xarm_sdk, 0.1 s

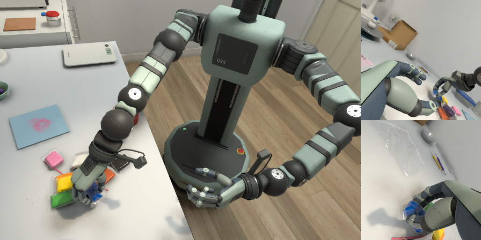R 744 -163 49, -1 1 -100, 93 -36 -1, 19, tips 13 23 105, 20 54 106, 5 55 106, -9 34 53. L 638 59 127, 0 -100 0, -100 0 0, 42, tips 13 -12 104, 20 -67 105, 5 -67 105, -9 -34 56. Camera 950 95 623, -68 -21 -70, -40 91 11
right.set_servo_cartesian([743.9, -162.8, 49.5, -179.4, -0.4, 68.7])
right.set_gripper_position(203)
right.move_thumb(12.7, 23.0, 104.5)
right.move_index(20.2, 54.3, 105.6)
right.move_middle(5.1, 55.4, 105.7)
right.move_ring(-8.8, 34.1, 53.2)
left.set_servo_cartesian([637.5, 58.7, 127.1, 37.4, -89.9, 52.4])
left.set_gripper_position(444)
left.move_thumb(12.7, -12.1, 104.5)
left.move_index(19.5, -66.5, 105.5)
left.move_middle(5.2, -67.1, 105.3)
left.move_ring(-8.7, -33.7, 55.5)

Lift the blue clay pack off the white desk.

right.set_servo_cartesian([743.7, -162.5, 50.2, -179.4, -0.4, 68.8])
right.set_gripper_position(44)
right.move_thumb(12.8, 26.2, 103.8)
right.move_index(20.0, 52.9, 105.3)
right.move_middle(5.0, 53.2, 105.1)
right.move_ring(-8.8, 34.1, 54.2)
left.set_servo_cartesian([637.3, 58.5, 127.2, 45.2, -89.9, 44.6])
left.move_thumb(12.8, -12.2, 104.5)
left.move_index(19.6, -66.3, 105.5)
left.move_middle(5.2, -66.9, 105.3)
